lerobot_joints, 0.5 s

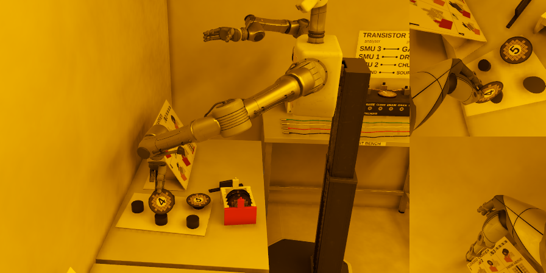R joints -8 90 22 131 -115 15 -61, 502 -245 1419, 37 93 -7, 93 -37 4, 104, tips 9 -10 133, 25 112 135, 7 113 135, -11 113 131. L joints 59 70 -82 73 -77 53 113, 604 439 978, -3 45 -89, -27 86 44, 0, tips 17 -42 134, 25 -57 135, 7 -55 134, -11 -45 62. Torso joints 890. Base. Camera 155 1704 1859, 19 -88 -44, -98 -20 -1
{"right_j1.pos": -8.1, "right_j2.pos": 90.0, "right_j3.pos": 21.8, "right_j4.pos": 131.0, "right_j5.pos": -114.9, "right_j6.pos": 14.8, "right_j7.pos": -60.8, "right_grip.pos": 100, "right_thumb_x.pos": 8.8, "right_thumb_y.pos": -10.0, "right_thumb_z.pos": 133.1, "right_index_x.pos": 24.9, "right_index_y.pos": 112.2, "right_index_z.pos": 134.9, "right_middle_x.pos": 6.5, "right_middle_y.pos": 112.7, "right_middle_z.pos": 135.3, "right_ring_x.pos": -11.4, "right_ring_y.pos": 113.1, "right_ring_z.pos": 131.3, "left_j1.pos": 58.9, "left_j2.pos": 70.3, "left_j3.pos": -82.3, "left_j4.pos": 73.3, "left_j5.pos": -76.7, "left_j6.pos": 52.9, "left_j7.pos": 113.5, "left_grip.pos": 0, "left_thumb_x.pos": 17.1, "left_thumb_y.pos": -41.7, "left_thumb_z.pos": 133.8, "left_index_x.pos": 25.1, "left_index_y.pos": -56.8, "left_index_z.pos": 134.9, "left_middle_x.pos": 6.8, "left_middle_y.pos": -55.3, "left_middle_z.pos": 133.6, "left_ring_x.pos": -10.8, "left_ring_y.pos": -44.9, "left_ring_z.pos": 62.2, "t1.pos": 889.6, "forward.pos": 0.0, "left.pos": 0.0, "turn_left.pos": 0.0}

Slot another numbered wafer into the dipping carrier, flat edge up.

{"right_j1.pos": -7.9, "right_j2.pos": 90.0, "right_j3.pos": 21.6, "right_j4.pos": 131.0, "right_j5.pos": -115.0, "right_j6.pos": 14.9, "right_j7.pos": -60.8, "right_grip.pos": 100, "right_thumb_x.pos": 8.8, "right_thumb_y.pos": -9.9, "right_thumb_z.pos": 133.1, "right_index_x.pos": 24.9, "right_index_y.pos": 112.2, "right_index_z.pos": 134.9, "right_middle_x.pos": 6.5, "right_middle_y.pos": 112.7, "right_middle_z.pos": 135.4, "right_ring_x.pos": -11.4, "right_ring_y.pos": 113.0, "right_ring_z.pos": 131.4, "left_j1.pos": 38.5, "left_j2.pos": 81.8, "left_j3.pos": -67.3, "left_j4.pos": 87.1, "left_j5.pos": -56.0, "left_j6.pos": 34.8, "left_j7.pos": 88.9, "left_grip.pos": 0, "left_thumb_x.pos": 15.1, "left_thumb_y.pos": -45.9, "left_thumb_z.pos": 132.8, "left_index_x.pos": 25.1, "left_index_y.pos": -53.8, "left_index_z.pos": 134.9, "left_middle_x.pos": 5.9, "left_middle_y.pos": -52.1, "left_middle_z.pos": 133.2, "left_ring_x.pos": -10.8, "left_ring_y.pos": -45.5, "left_ring_z.pos": 61.7, "t1.pos": 889.6, "forward.pos": -0.1, "left.pos": 0.1, "turn_left.pos": 0.0}
